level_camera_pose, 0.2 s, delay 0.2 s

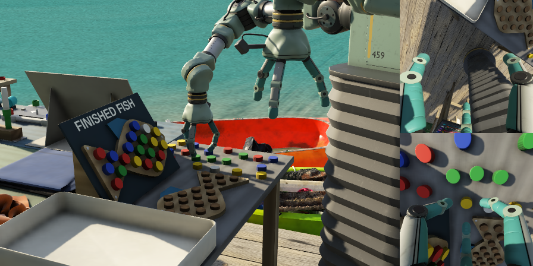R -12 538 1567, 0 100 0, 66 0 -75, 59, tips 0 -38 147, 33 19 146, -33 19 146. L 169 260 1041, 0 100 0, -58 0 81, 142, tips 0 82 147, 71 -41 147, -71 -41 147. Base. Camera 601, 0 30 95, 100 1 0
R497634642500600500566500425059t500500500i500500500m500500500 L542565510500600500442500581142t500500500i500500500m500500500 B500500500

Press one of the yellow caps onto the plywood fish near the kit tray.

R497637643499600500566500424060i501500500m499500500
